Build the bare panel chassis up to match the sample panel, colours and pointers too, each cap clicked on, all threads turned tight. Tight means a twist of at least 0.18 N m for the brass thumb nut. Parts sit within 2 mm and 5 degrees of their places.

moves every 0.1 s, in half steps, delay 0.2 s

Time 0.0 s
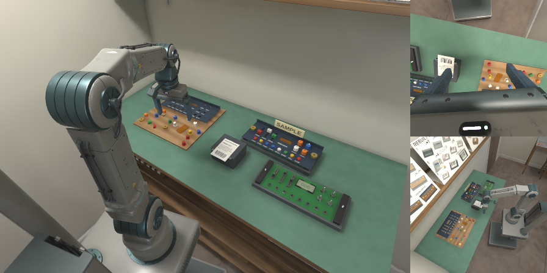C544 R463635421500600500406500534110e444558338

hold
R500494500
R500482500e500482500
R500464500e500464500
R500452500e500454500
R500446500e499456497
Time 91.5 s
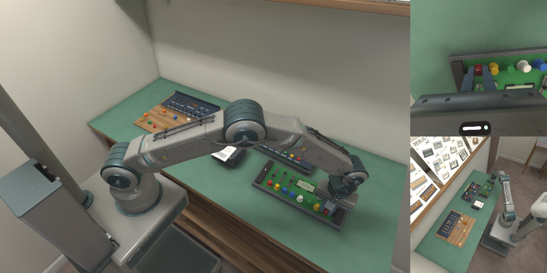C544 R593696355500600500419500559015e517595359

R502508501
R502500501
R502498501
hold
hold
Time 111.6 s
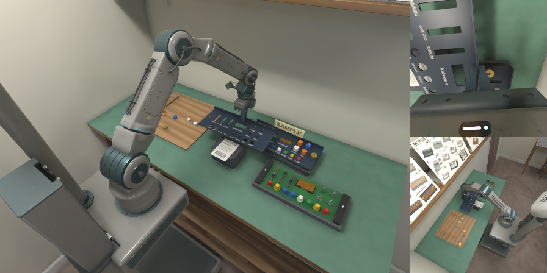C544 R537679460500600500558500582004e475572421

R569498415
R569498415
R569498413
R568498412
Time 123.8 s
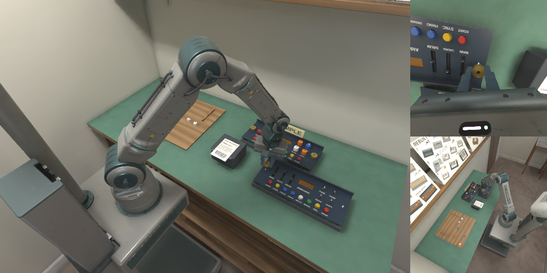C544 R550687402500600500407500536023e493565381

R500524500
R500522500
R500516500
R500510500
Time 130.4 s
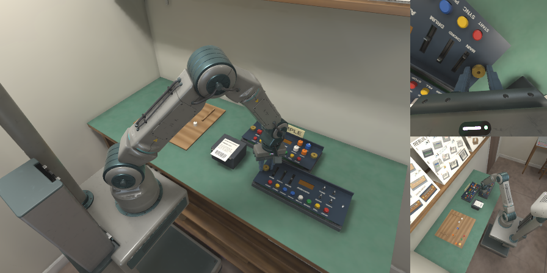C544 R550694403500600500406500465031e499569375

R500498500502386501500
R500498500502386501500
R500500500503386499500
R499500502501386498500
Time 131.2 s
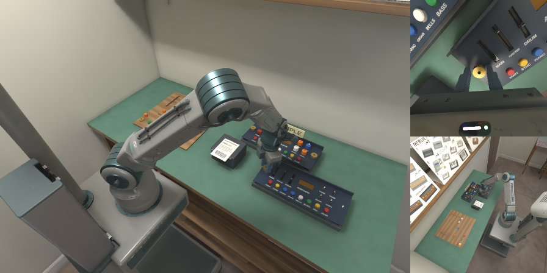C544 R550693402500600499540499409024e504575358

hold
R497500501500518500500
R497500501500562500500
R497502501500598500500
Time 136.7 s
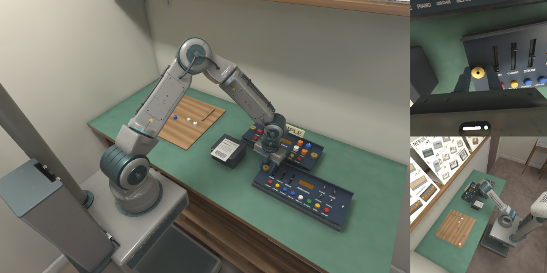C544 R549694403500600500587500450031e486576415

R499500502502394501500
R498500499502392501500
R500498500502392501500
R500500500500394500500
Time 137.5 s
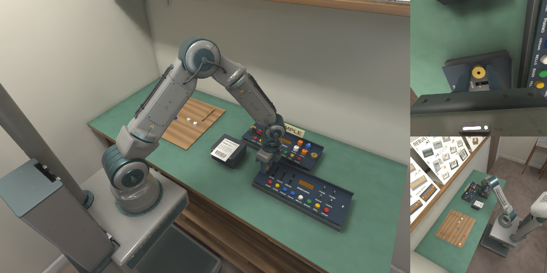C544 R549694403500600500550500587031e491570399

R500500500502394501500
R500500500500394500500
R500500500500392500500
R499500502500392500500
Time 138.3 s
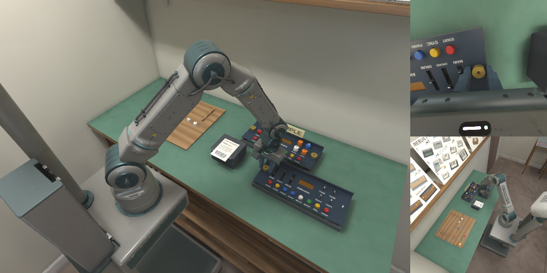C544 R550694403500600500413500550031e497569382

R499500502500394500500
R499500502502394501500
R501500498503394499500
R501498498501394498500
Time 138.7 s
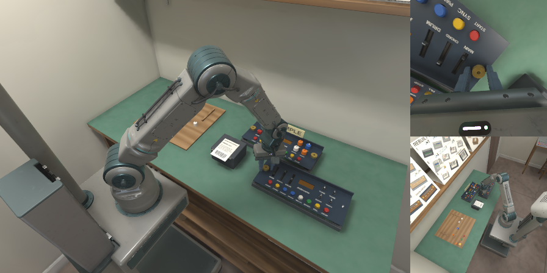C544 R549694403500600500403500474031e500570374

R499498502500394500500
R499500502502396501500
R500502500502428501500
R501500498501470498500
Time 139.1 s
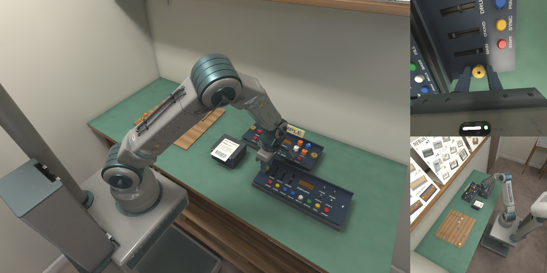C544 R549694403500600500450500413031e502572366

hold
R500500500500502500469
hold
R500500500
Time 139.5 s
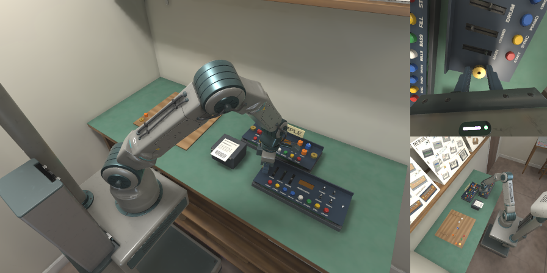C544 R550694403500600500471500404031e502572365

R499500502500500500500
R499500502500502500500
R499500502500534500500
R499500502500576500500
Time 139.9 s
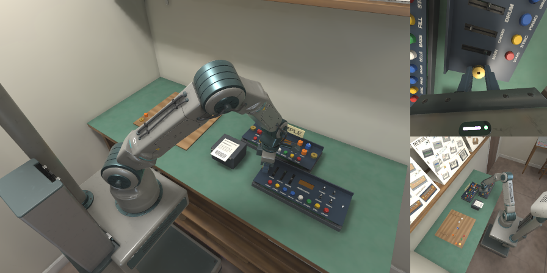C544 R550694402500600500470500405023e502572365

R499500502500602500500
R500500500499608502500
R500500500499608502500
R500500500497606501500
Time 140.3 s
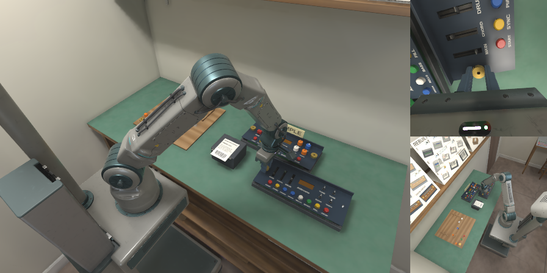C544 R550694402500600500418500443023e500570371

R500500500497606501500
R500500500499606502500
R500500500499606502500
R500500500499606502500
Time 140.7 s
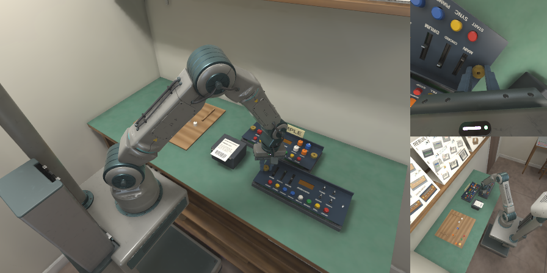C544 R549694402500600500401500517023e498568379

R500502500499608502500
R500502500499608502500
R500502500499606502500
R500502500499606502500
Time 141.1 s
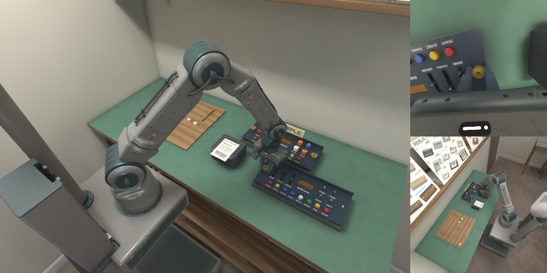C544 R549694403501600501443500582023e495568388

R500502500499606502500
R500502500499606502500
R501502498499606502500
R501502498497608501500
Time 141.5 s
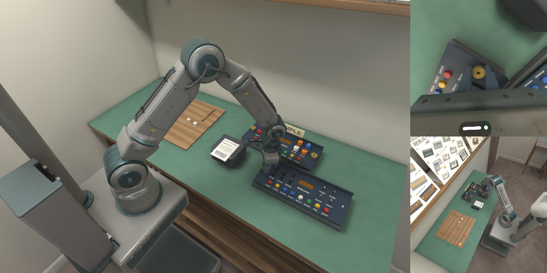C544 R549694403500600501517499599023e492569396

R501502498497608501500
R501502498497606501500
R501502498497606501500
R501502498497606501500
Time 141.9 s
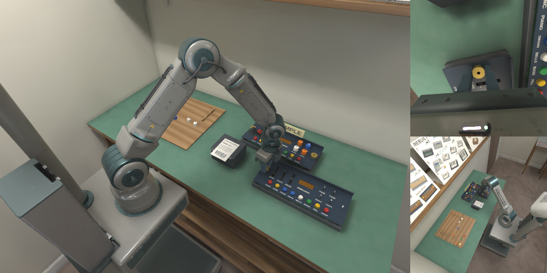C544 R549694403500600500582500558023e490571404

R501502498497606501500
R501502498498608499500
R501502498498608499500
R501502498498606499500
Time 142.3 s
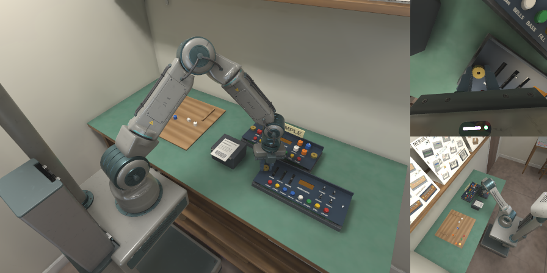C544 R549694403500600500598500483023e487575412

R502502496498606499500
R502502496497604501500
R502500496497572501500
R501500498498530499500
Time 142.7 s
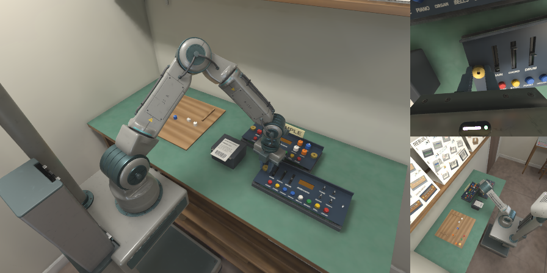C544 R549694403500600500558500419023e485580420

hold
hold
R501500498500500500510
R501500498500500500508
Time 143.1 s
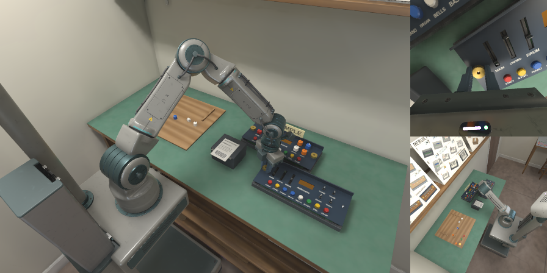C544 R549694403500600500547500411023e484580422

hold
R500502500498498499500
R500502500498482499500
R500500500500444500500
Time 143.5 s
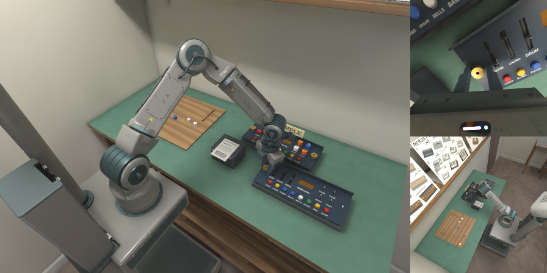C544 R550694403500600500547500412031e484581422

R498498499502410501500
R498498499502394501500
R500500500500392500500
R502500501500394500500
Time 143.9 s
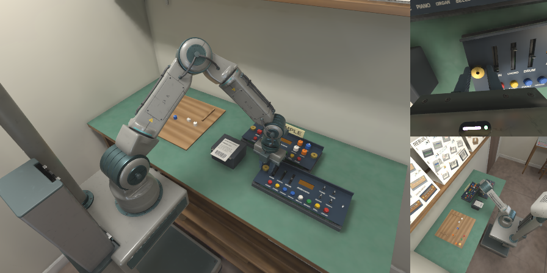C544 R549694402500600500587500450031e486577416

R500500500500394500500
R500500500502394501500
R500500500502394501500
R500500500500392500500
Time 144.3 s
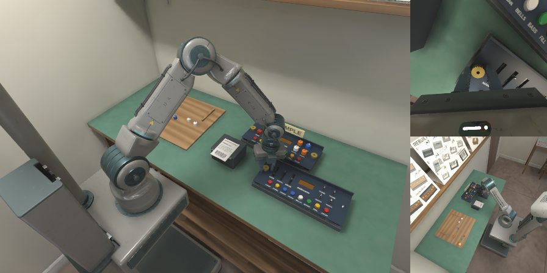C544 R549694403500600500597500526031e489573408

R497500501500392500500
R499498502500394500500
R500500500502394501500
R500500500502394501500
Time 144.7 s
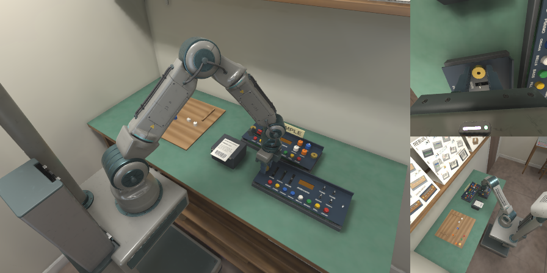C544 R549694403500600500550500587031e491570400

R500500500500394500500
R500498500500394500500
R500500500500394500500
R500500500502394501500
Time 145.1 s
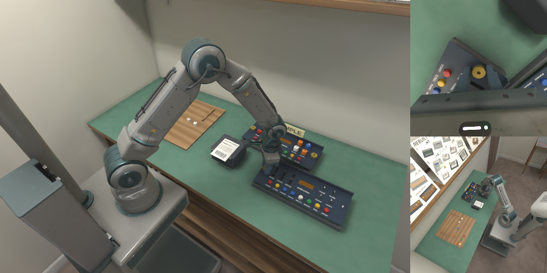C544 R549694403500600500474500597031e494569391

R497500501502394501500
R500500500500394500500
R500500500500392500500
R500500500500392500500
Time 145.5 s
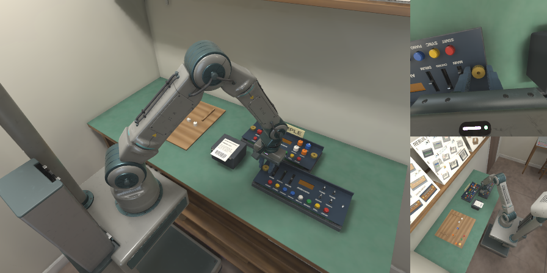C544 R550694403500600500413500550031e497569383

R500500500502394501500
R499500502502394501500
R500500500503394499500
R500500500501394498500
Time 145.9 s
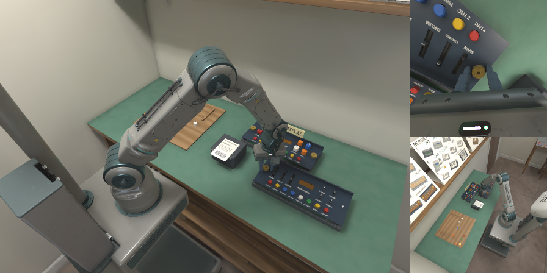C544 R550694403499600500404499474031e499570375

R498500499500394500500
R499500502500394500500
R500500500503410499500
R500498500502450501500
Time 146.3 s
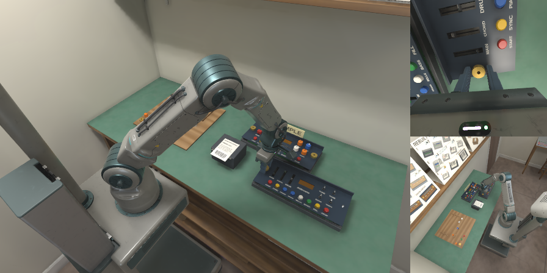C544 R549694403500600500450500413031e502571367

R500500500500484500500
hold
R500500500500502500469
hold
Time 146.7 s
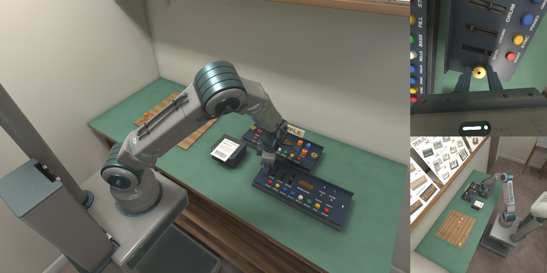C544 R550694403500600500471500404031e503572364

hold
hold
R500500500500516500500
R500500500500556500500
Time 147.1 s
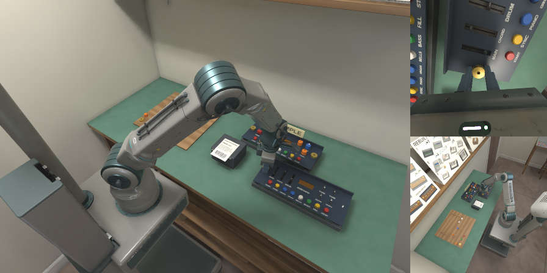C544 R549694402500600500470500404023e503572364

R500500500500590500500
R500500500500604500500
R500500500498608499500
R500500500497608501500
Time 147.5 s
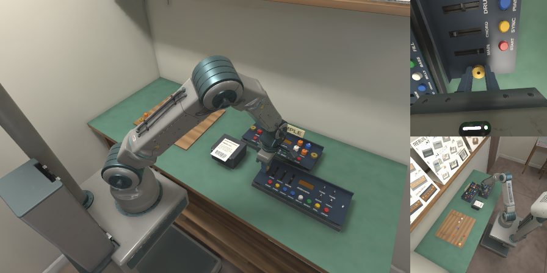C544 R549694403500600500424500434023e501570370

R500500500497606501500
R500500500497606501500
R500500500497606501500
R500502500499606502500
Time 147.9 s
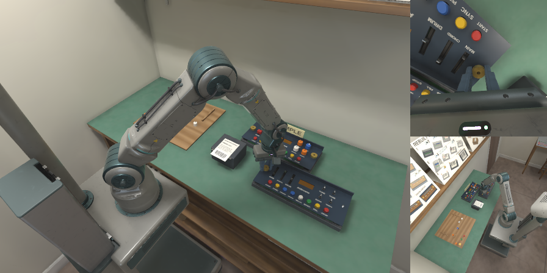C544 R550694403500600500400500507023e498569378

R500502500499608502500
R500502500499608502500
R500502500499606502500
R500502500499606502500
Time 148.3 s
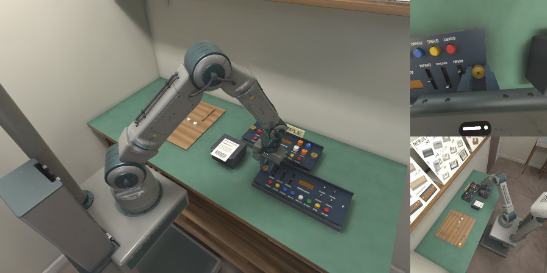C544 R550694403501600500435500576023e495568387

R501502498499606502500
R501502498499606502500
R501502498499606502500
R501502498497608501500
